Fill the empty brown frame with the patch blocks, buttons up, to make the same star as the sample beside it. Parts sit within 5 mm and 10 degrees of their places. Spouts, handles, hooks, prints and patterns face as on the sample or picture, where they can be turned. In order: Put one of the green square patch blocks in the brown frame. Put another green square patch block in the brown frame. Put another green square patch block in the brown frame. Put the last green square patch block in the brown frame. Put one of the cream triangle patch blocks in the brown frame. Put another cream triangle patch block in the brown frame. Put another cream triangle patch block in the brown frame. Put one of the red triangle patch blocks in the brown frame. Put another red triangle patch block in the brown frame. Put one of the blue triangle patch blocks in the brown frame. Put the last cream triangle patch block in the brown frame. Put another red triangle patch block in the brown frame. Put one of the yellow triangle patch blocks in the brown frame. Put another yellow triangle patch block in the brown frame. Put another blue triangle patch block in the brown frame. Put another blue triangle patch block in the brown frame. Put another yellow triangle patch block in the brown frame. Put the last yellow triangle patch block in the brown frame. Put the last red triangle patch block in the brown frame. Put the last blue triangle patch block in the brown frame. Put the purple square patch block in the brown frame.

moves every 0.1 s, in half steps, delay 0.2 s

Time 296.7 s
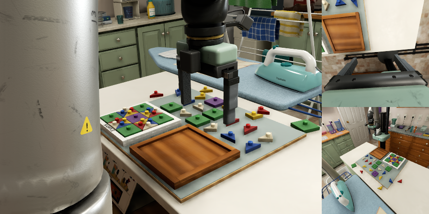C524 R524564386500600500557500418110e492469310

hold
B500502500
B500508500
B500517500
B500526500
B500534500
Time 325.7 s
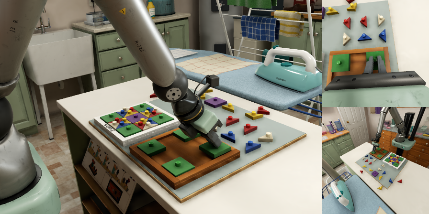C524 R535608430546583532558500418012e467484381

hold
R500502500
R500500500500502500500
R504494501499504504500
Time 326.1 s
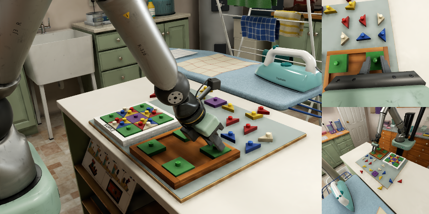C524 R535609430546583532558500418028e468485381

R511486505498506508500
R531486514494508515500
R552490522490514524500
R568494532487518528500
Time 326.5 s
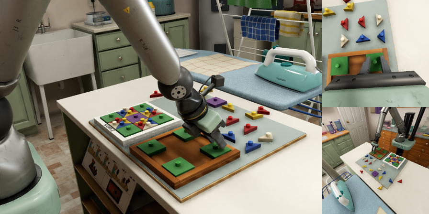C524 R539607431542586528554502416028e467484388

R579498537487518528500
R586502536487518528500
R586504536487518528500
R582504535487518528500
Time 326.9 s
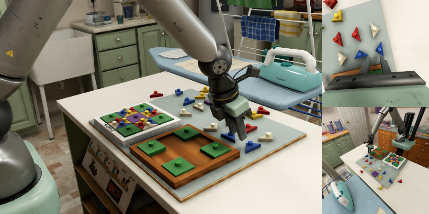C524 R556606439525596515541504409028e475492409

R576506534487518528500
R558508525488516524500
R537508518491514520500
R519504507495508511500
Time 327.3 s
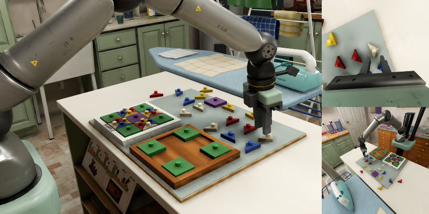C524 R571608446505600503528501404028e489513420

hold
R500498500500500500500
hold
hold
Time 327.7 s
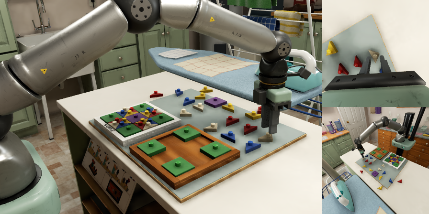C524 R573608447500600500525500403028e492519422

R500510500
R500522500
R500524500
R500518500500500498500
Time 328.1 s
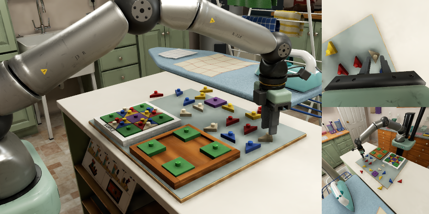C524 R574611447500600500525500403028e493520422

R500510500
hold
hold
R500500500500500500472
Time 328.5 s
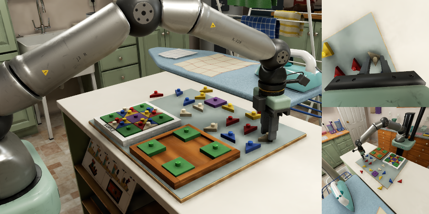C524 R574613447500600500525500403028e493521422

hold
hold
hold
R498494500500496500500
R492480498500490500500
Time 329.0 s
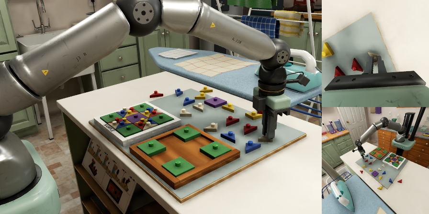C524 R574613447500600500525500403012e493521422

R477462492500480500500
R456442487500470500500
R441442481500464500500
R433458479500462502500
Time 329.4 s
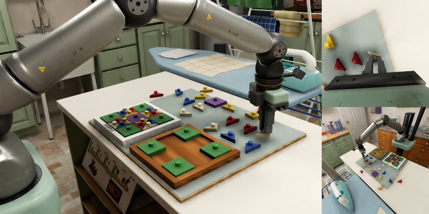C524 R568605445501600500539500408012e488511420

R431478478498462501500
R431490478498462500500
R431496478500462500500
R434500477500464502500
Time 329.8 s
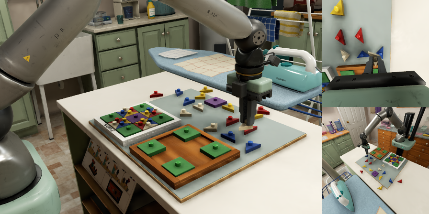C524 R553599440501600500564499423012e478496414

R433500479500464502500
R431500478500462502500
R431500478500462500500
R433500479500462500500
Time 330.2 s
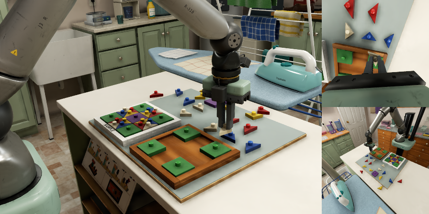C524 R538599435500600500583500445012e469487408

R431500478500462502500
R431500478500462502500
R433500479500464500500
R431500478500464500500
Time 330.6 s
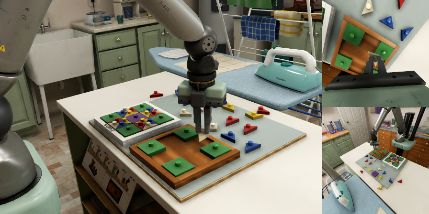C524 R523599430500600500596500472012e460480403

R431500478500462502500
R433500479500462502500
R437504480500464500500
R441512481500464500500
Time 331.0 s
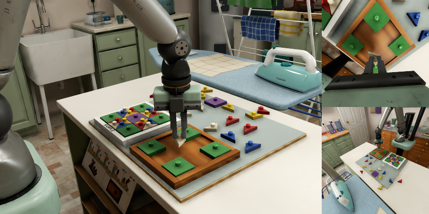C524 R508599425500600500600500500012e451475399

R456518487500468502500
R475518492500476502500
R488514497500486500500
hold
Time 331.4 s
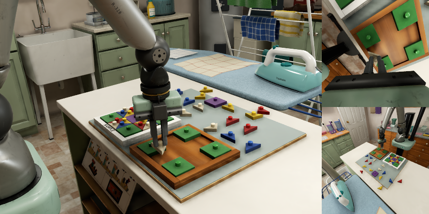C524 R498603422500600500597500524012e447473397

hold
hold
hold
R500512500
R500524500
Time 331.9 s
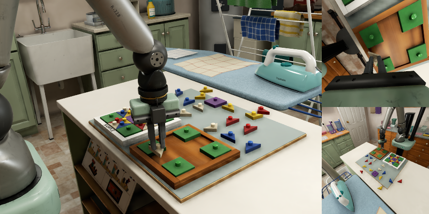C524 R497603422500600500596500526012e447473397

R498528500498500500500
R496524499
R496518499
R499512498500500500516
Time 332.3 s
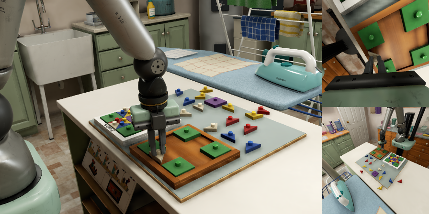C524 R497609422500600499597500526012e451475399

hold
hold
hold
R500498500
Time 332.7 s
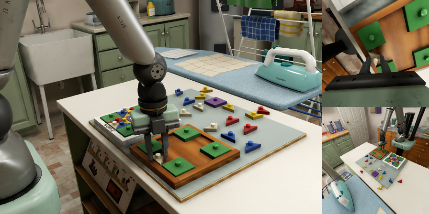C524 R497610422500600499596500526028e453476399

R500490500
R500482502
R503478505500504500500
R510478511500506502500
R531486533500512500500
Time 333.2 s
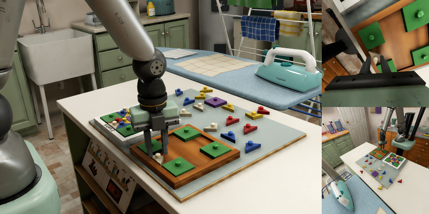C524 R497607422500600499597500525028e450475398

R550496554500518500500
R563502568500520500500
R570500574502520500500
R571500578502520500500
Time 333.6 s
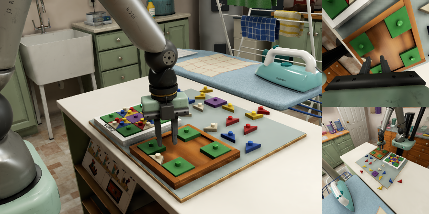C524 R507605433500600499599500513028e456478403

R573500579500520500500
R573500579500520498500
R571502576500518498500
R568506573500518498500
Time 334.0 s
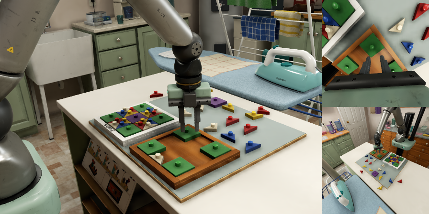C524 R523605450500600500600500498028e467486412

R562512565500520500500
R545516549500518500500
R529516530500512498500
R513508514502506499500
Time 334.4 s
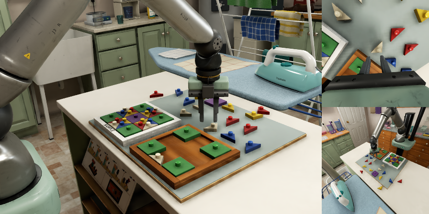C524 R536607464499600499599501483028e475497422

hold
hold
hold
R500510500
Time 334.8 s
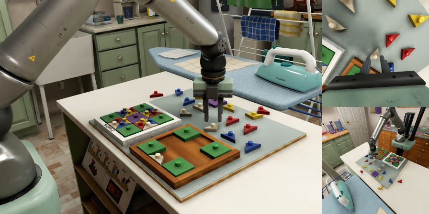C524 R538608466500600500598500481028e477499423

R500520500498500500500
R500522500
R500518500
R500510500
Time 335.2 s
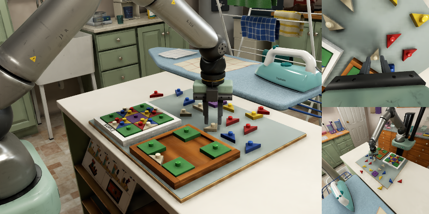C524 R538612466500600500598500481028e478500424

hold
hold
R500500500500500500472
hold
hold
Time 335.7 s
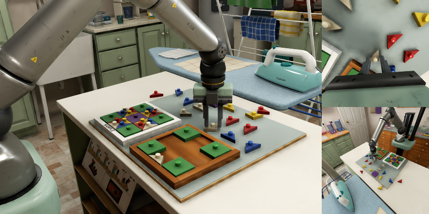C524 R538613466500600499598500481028e478501424

hold
R498494500
R496480499
R484462492
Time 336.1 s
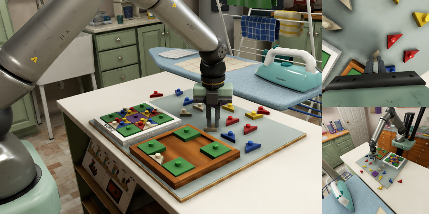C524 R538613466500600499598500481012e478501424

R460444479
R438442469
R423458462500498500500
R416478458
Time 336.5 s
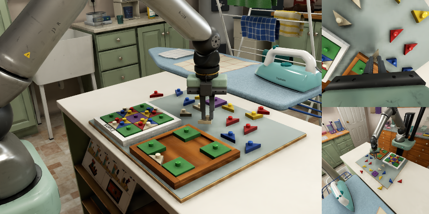C524 R529602462501600500598499481012e469491419

R412492457
R417504460500498502500
R427514465
R445518473
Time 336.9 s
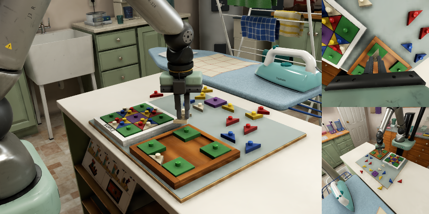C524 R510600453500600500598499482012e456480413

R467518485
R486514492
R495506497
hold
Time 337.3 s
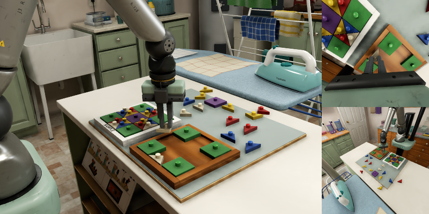C524 R502603449500600500598500483012e453478411

hold
hold
R502512500502498500500
R501524502
R500526502
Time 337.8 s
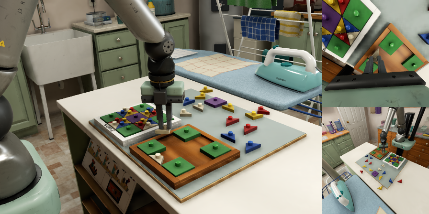C524 R502604448500600500599500483012e454479411

R497524503
R499518504
R500512502500500500516
hold
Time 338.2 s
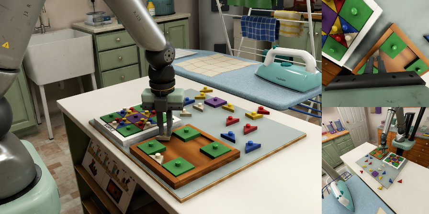C524 R502610449500600500599500483012e457481413

hold
hold
R501498502
R502490507
R506482518
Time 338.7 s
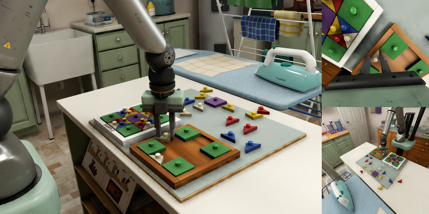C524 R502610449500600500599500483028e457481414

R514478543500502500500
R523480572500504500500
R528488590
R531496597500504500500
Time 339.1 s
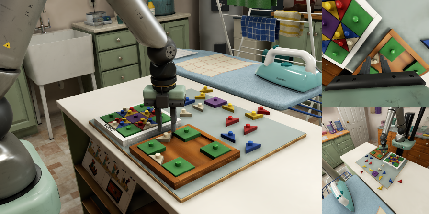C524 R504606456500600501598500482028e458482417

R532500599
R532502601500504498500
R531506597
R527512588500502500500
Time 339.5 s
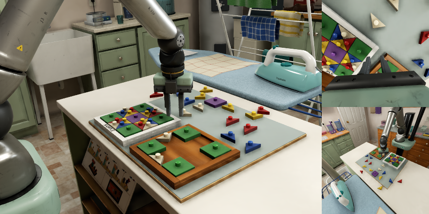C524 R511605478500600500598500480028e463490429

R521514563500504500500
R513514538
R506508516
hold
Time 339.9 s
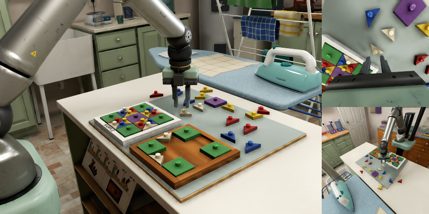C524 R516608495500600500597500477028e467500438

hold
R500500500
R500502500
R500512500
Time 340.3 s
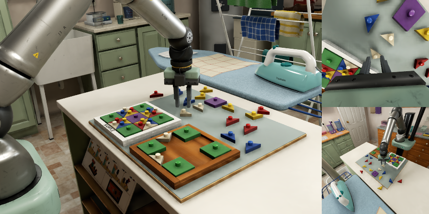C524 R516608496500600500597500477028e468500438

R500520500
R500522500
R500518500
hold
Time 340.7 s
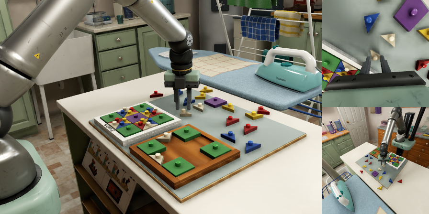C524 R516612496500600500597500477028e468502439

R500502500
R500500500500500500472
hold
hold
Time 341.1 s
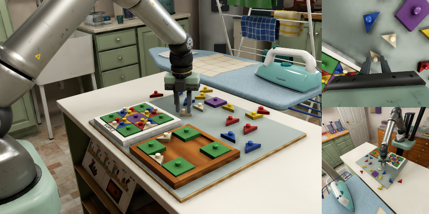C524 R517613496500600500597500477023e469502440

hold
R500498500
R500488498
R502474492
R508456467
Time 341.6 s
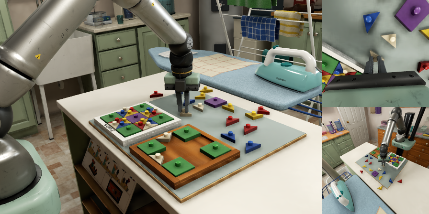C524 R517612496500600500597500477012e469502439

R514446438500502500500
R518458414
R522480400
R525494395
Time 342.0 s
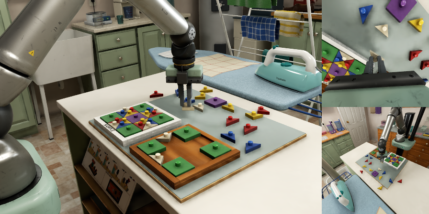C524 R519602484500600500597500476012e466493430

R524498397500502500500
R523500396
R523500396
R521502410
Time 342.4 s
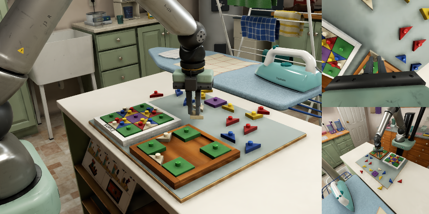C524 R525602460500600501597500475012e466488418

R516506430498502500500
R509508457
R505508479
R501506494
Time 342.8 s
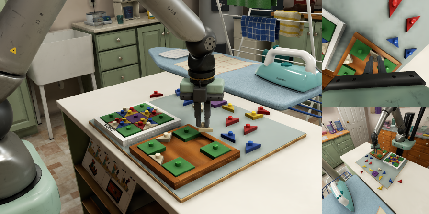C524 R528603445500600500597500474012e467486411

R500502500
hold
hold
hold
hold
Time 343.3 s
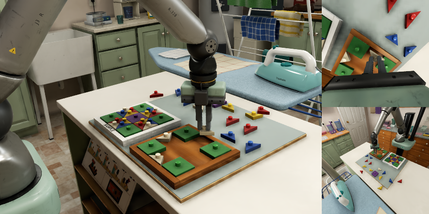C524 R529603444500600500597500475012e467487411

R500512502
R500524502501502502500
R500528502
R502524500
R502518500
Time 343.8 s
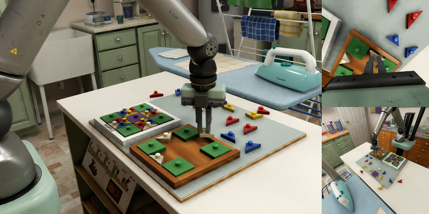C524 R529607444499600500596501474012e470488412

R502510500500500498516
R500504500
hold
hold
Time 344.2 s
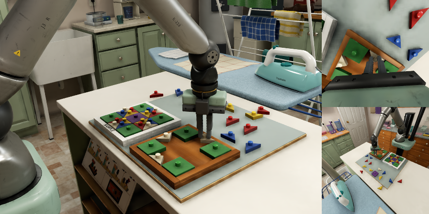C524 R529610444500600501596500474028e471490412

hold
R500492500
R500482500
R503476503
R514476508
